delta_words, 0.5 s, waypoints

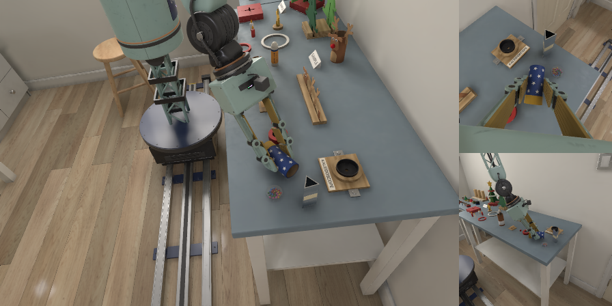R 45 581 474, 35 87 -35, -81 9 -58, 44. Base. Camera 628, -10 75 65, 99 14 0

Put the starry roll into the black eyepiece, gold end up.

R right 16 up 30 near 3 tipaway 9 cw 26 tipright 16 close 3 B500500500
